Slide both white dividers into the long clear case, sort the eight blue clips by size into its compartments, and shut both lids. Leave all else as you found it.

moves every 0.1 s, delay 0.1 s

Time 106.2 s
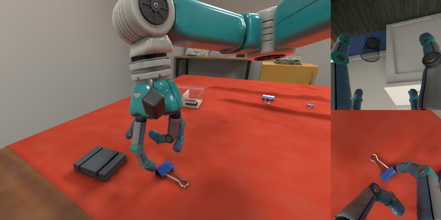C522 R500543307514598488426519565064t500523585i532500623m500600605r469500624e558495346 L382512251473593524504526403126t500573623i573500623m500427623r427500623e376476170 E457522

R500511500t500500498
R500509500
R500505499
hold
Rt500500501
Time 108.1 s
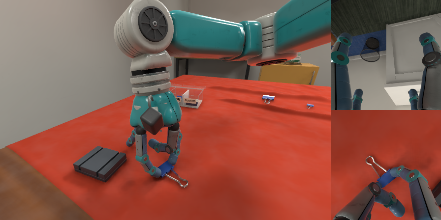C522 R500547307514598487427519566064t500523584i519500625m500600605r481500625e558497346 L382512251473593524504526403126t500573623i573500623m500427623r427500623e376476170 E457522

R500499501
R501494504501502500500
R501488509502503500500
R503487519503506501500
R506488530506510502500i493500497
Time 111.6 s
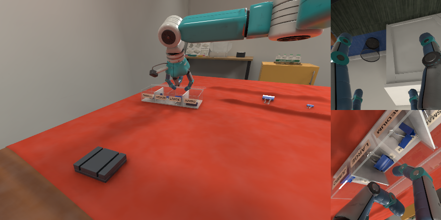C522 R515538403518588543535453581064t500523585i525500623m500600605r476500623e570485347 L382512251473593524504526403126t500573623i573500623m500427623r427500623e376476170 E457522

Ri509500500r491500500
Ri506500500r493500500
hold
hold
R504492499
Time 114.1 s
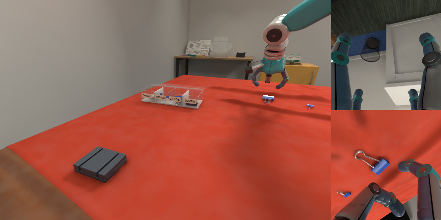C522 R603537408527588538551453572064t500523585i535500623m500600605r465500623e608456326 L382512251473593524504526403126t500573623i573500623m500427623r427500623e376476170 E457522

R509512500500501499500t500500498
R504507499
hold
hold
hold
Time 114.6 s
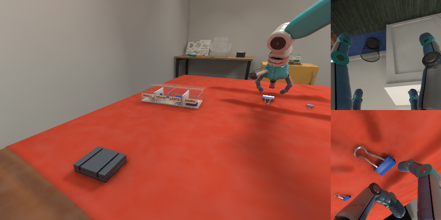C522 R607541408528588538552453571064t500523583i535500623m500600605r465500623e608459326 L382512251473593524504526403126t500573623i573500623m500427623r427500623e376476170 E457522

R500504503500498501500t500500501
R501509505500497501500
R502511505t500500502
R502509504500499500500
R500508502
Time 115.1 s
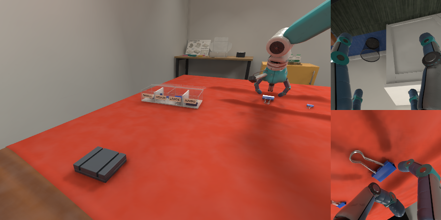C522 R607545410526588539550453573064t500523585i535500623m500600605r465500623e608462328 L382512251473593524504526403126t500573623i573500623m500427623r427500623e376476170 E457522

R500507501t500500498
R501504501
hold
hold
hold
Rt500500501i492500501r508500501
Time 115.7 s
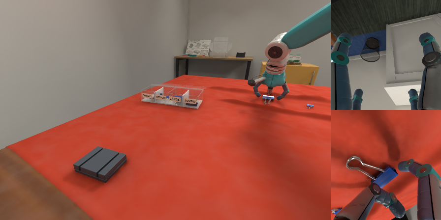C522 R607548411526588539550453573063t500523583i535500623m500600605r465500623e608465329 L382512251473593524504526403126t500573623i573500623m500427623r427500623e376476170 E457522

hold
R500499499t500500502i492500501r508500501
Ri490500499r510500499
hold
Rt500500498i492500498r509500498
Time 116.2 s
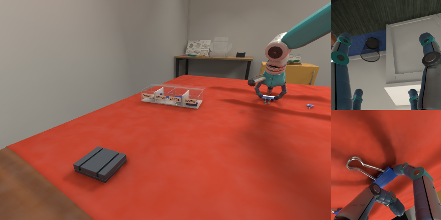C522 R607548411526588539550453573064t500523585i526500624m500600605r474500624e608465329 L382512251473593524504526403126t500573623i573500623m500427623r427500623e376476170 E457522

Ri488500497r512500497
Ri487500496r513500496
Ri486500495r514500495
hold
Rt500500501
hold
R500498500
R500491500
R499483500
R497475499501499500500
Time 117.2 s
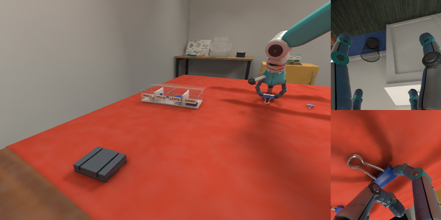C522 R607546411526588539550453573063t500523584i525500625m500600605r475500625e608464328 L382512251473593524504525403126t500573623i573500623m500427623r427500623e376476170 E457522

R494469498500498500500
R486464498500497500500
R476463497500497500500
R465472496500497500500
R456484496500496500500
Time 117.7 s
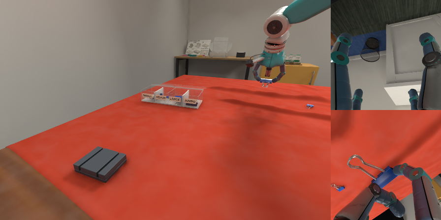C522 R599529410525588541546453575063t500523584i525500625m500600605r475500625e608454325 L382512251473593524504526403126t500573623i573500623m500427623r427500623e376476170 E457522

R452494495499496500500
R450498495500497500500
R450499496500497500500e489516514
R451499496500497501500e487517515
R450499495500497501500e485521516
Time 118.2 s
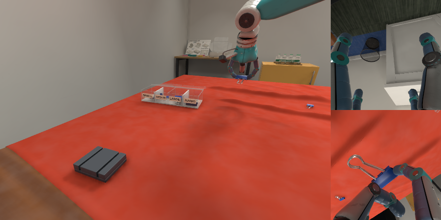C522 R569526408521588542541453578063t500523584i525500625m500600605r475500625e603461331 L382512251473593524504526403126t500573623i573500623m500427623r427500623e376476170 E457522

R451500494500497500500e481520517
R450499495500497500500e477520518
R451499496500497500500
R453502496500497500500
R455506495500497500500
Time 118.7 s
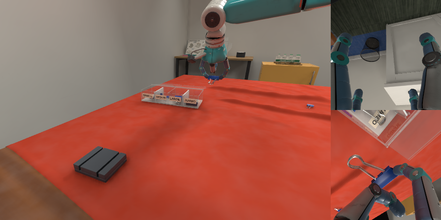C522 R544527405519588543537453580063t500523584i525500625m500600605r475500625e594471339 L382512251473593524504526403126t500573623i573500623m500427623r427500623e376476170 E457522

R465514496500497500500
R478520497501498500500
R489519498
R495514499500499500500
R499507499
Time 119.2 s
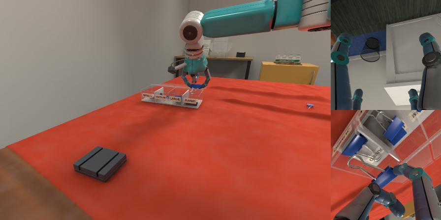C522 R530535404518588544534453581063t500523584i525500625m500600605r475500625e583480344 L382512251473593524504526403126t500573623i573500623m500427623r427500623e376476170 E457522

hold
hold
hold
Rt500500499i506500500r494500500
Ri509500500r491500500
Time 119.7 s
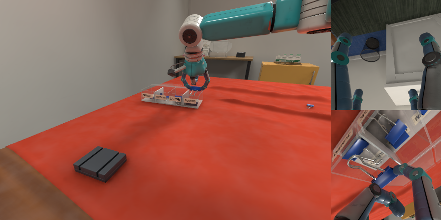C522 R530537404518588544533453582063t500523584i525500625m500600605r475500625e583481344 L382512251473593524504526403126t500573623i573500623m500427623r427500623e376476170 E457522

hold
hold
R500499500t500500501i501500499r499500499
Ri499500499r501500499
Rt500500502
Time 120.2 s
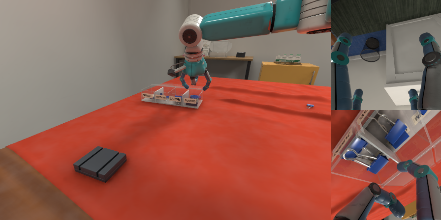C522 R530537404518588544533453582063t500523583i533500624m500600605r467500624e583481344 L382512251473593524504526403126t500573623i573500623m500427623r427500623e376476170 E457522

Rr501500499
hold
Rt500500498
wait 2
R504492499
R509486498500501500500
R519485497500503500500t500500501
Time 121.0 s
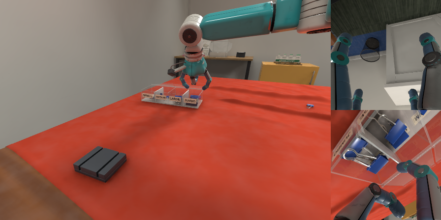C522 R530536404518588544533453582063t500523583i532500624m500600605r469500623e583480344 L382512251473593524504525403126t500573623i573500623m500427623r427500623e376476170 E457522

R530488495500504500500
R540489493500505500500t500500502
R547490492500505501500
R549491492500506501500
R550494492499507500500t500500498
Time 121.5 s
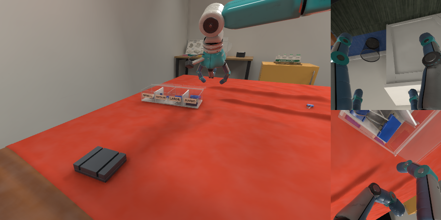C522 R548530401521588543540453579063t500523585i532500624m500600605r469500623e596471338 L382512251473593524504525403126t500573623i573500623m500427623r427500623e376476170 E457522

R550497492499507500500
R550498492500506500500
R551498492500506500500
R551498491500506500500
R550499491500506500500t500500501
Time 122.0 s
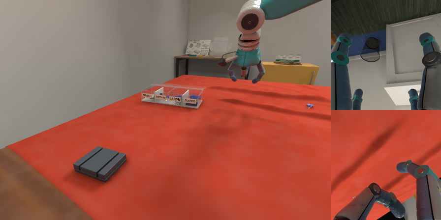C522 R575528397526588539549453573063t500523583i532500624m500600605r469500623e607454326 L382512251473593524504526403126t500573623i573500623m500427623r427500623e376476170 E457522

R550499492500507500500
R550499493500507500500t500500502
R550501492500506500500e503487488
R550505492500506500500
R548510492500507500500t500500498
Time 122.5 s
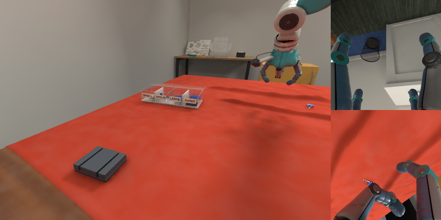C522 R603529393530588536557453567063t500523585i532500624m500600605r469500623e609441317 L382512251473593524504526403126t500573623i573500623m500427623r427500623e376476170 E457522

R547516492499507500500
R543520493500506500500
R536520495500505500500
R529518495500504500500
R518515497t500500501
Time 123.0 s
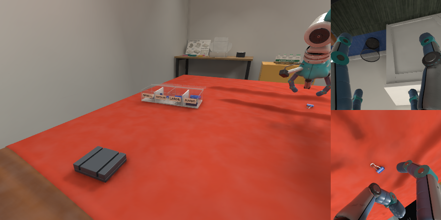C522 R627538389534589532565453560063t500523583i532500624m500600605r469500623e610443317 L382512251473593524504526403126t500573623i573500623m500427623r427500623e376476170 E457522

R509512498500501500500
R504506499t500500502
hold
R500499500
Rt500500498
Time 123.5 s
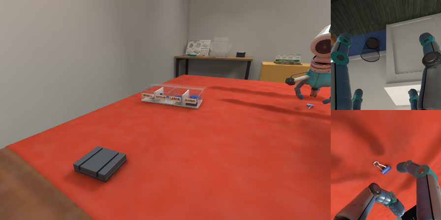C522 R633544388535589531566454559063t500523585i532500624m500600605r469500623e610446319 L382512251473593524504526403126t500573623i573500623m500427623r427500623e376476170 E457522

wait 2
Ri493500500r506500500
hold
Rt500500501
Ri497500499
Rt500500502
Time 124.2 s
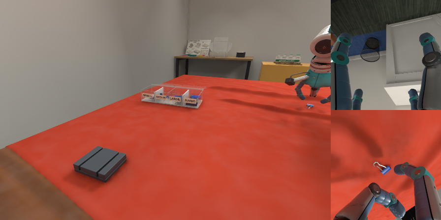C522 R632544389535589531566454559063t500523583i526500624m500600605r474500623e610446319 L382512251473593524504526403126t500573623i573500623m500427623r427500623e376476170 E457522

Rr501500500
hold
Rt500500498
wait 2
R503503503500501499500
R505508505500502499500
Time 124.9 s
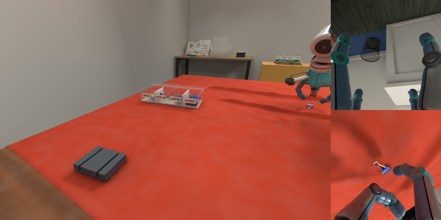C522 R632544389535589531566453559063t500523583i525500623m500600605r475500623e610446319 L382512251473593524504526403126t500573623i573500623m500427623r427500623e376476170 E457522

R505510505t500500501
R504509503
R502505501t500500502
hold
hold
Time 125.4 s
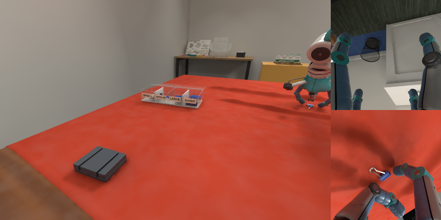C522 R634549391536588530567453558063t500524584i525500623m500600605r475500623e611451321 L382512251473593524504526403126t500573623i573500623m500427623r427500623e376476170 E457522

hold
Rt500500499i494500501r507500501
Rt500500498r506500501
Ri494500501r506500501
Ri494500501r506500501
Rt500500501i494500500r506500500
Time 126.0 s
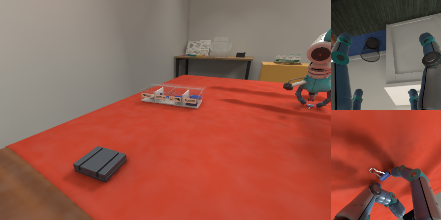C522 R634549391536588530567453558063t500523583i520500624m500600605r480500624e611451321 L382512251473593524504526403126t500573623i573500623m500427623r427500623e376476170 E457522

Ri494500500r506500500
Ri493500499r508500499
Rt500500501i492500499r508500499
Ri492500499r509500498
Ri492500498r510500496
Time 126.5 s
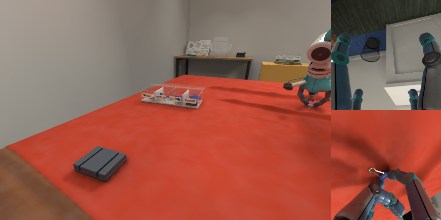C522 R634548391536588531567453558063t500524585i511500624m500600605r489500625e611451321 L382512251473593524504526403126t500573623i573500623m500427623r427500623e376476170 E457522

Ri491500497r512500495
Ri488500495r513500493
R500499500i486500493
R498494501i487500493
R495487501500499500500
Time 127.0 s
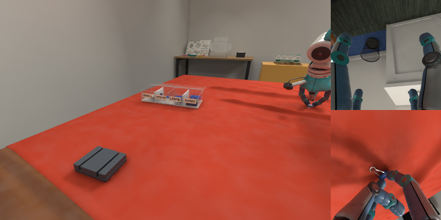C522 R634548391536588531567453558063t500524585i510500626m500600605r491500625e611451321 L382512251473593524504526403126t500573623i573500623m500427623r427500623e376476170 E457522

R485481502500497500500
R475479505500496500500
R467476507500495500500
R461474508500494500500
R458473508500493500500
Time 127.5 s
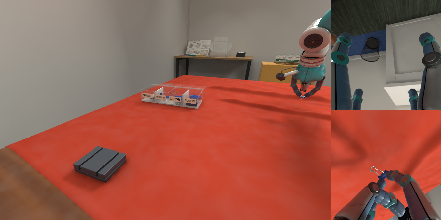C522 R624539393534588533563453561063t500524585i510500626m500600605r491500625e610446319 L382512251473593524504525403126t500573623i573500623m500427623r427500623e376476170 E457522

R456476508500493501500
R454481509500493501500
R453486510500493500500
R452492510500493500500
R451496510500493500500
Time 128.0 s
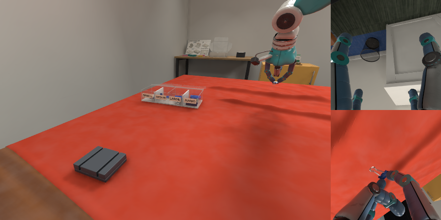C522 R599527398529588537555453569063t500523585i510500626m500600605r491500625e609445320 L382512251473593524504526403126t500573623i573500623m500427623r427500623e376476170 E457522

R451498509500493500500
R450499510500493500500
R450499510500493500500
R451499510500493500500
R451499510500493500500
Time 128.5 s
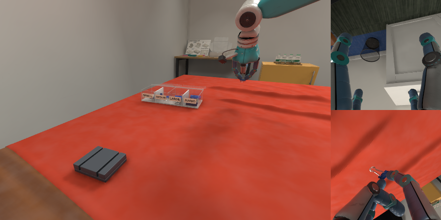C522 R571526404524588540545453576063t500524585i510500626m500600605r491500625e605459330 L382512251473593524504526403126t500573623i573500623m500427623r427500623e376476170 E457522

R450499510500493501500
R451499510500493500500e471522521
R451498510501493500500e469518518
R450498509501493500500e465517517
R451499509500493500500
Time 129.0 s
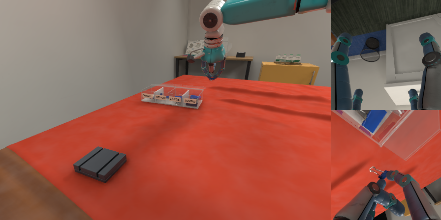C522 R544526409519588543535453581063t500524585i510500626m500600605r491500625e590473341 L382512251473593524504526403126t500573623i573500623m500427623r427500623e376476170 E457522

R451499510500493501500
R451503509501493500500
R451504510501493500500
R452506510501493500500
R453508509501493500500
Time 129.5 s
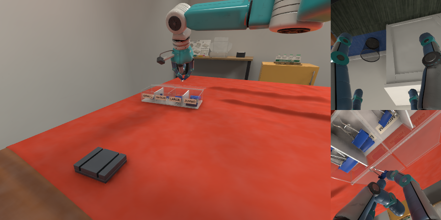C522 R516528415513588545524453585063t500524585i510500626m500600605r491500625e568481348 L382513251473593524504525403126t500573623i573500623m500427623r427500623e376476170 E457522

R454510509500494500500
R460509508500494501500
R467508506501495501500
R480508504501497500500
R490509502
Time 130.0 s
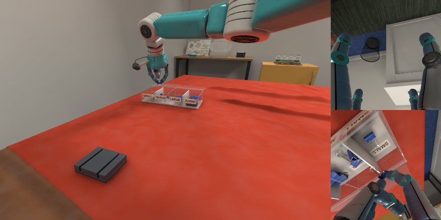C522 R491535420507588546514453587063t500523585i510500626m500600605r491500625e541486347 L382513251473593524504526403126t500573623i573500623m500427623r427500623e376476170 E457522

R496506500
hold
hold
R501498500
hold
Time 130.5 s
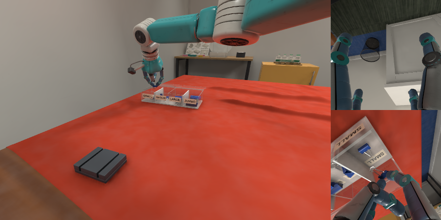C522 R490537420507588546513453587063t500524585i510500626m500600605r491500625e539487346 L382513251473593524504526403126t500573623i573500623m500427623r427500623e376476170 E457522

Ri506500500r494500500
hold
Ri506500500r494500500
Ri506500500r494500500
Ri506500500r494500500
